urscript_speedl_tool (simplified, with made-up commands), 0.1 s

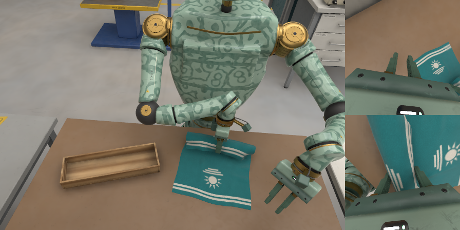R 195 791 616, -3 100 -10, -28 -10 -95, 61. L 291 667 304, -43 85 -32, -60 -1 80, 25. Base. Camera 1627, 0 71 70, 100 0 0

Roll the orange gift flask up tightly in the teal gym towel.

right: speedl(in_tool([-0.009, -0.031, -0.006, 0.20, 0.05, -0.25]), a=5)
right: rq_move(135)
left: speedl(in_tool([0.000, 0.000, 0.000, 0.00, 0.00, 0.00]), a=5)
left: rq_move(196)
set_base([0.000, 0.000, 0.00])
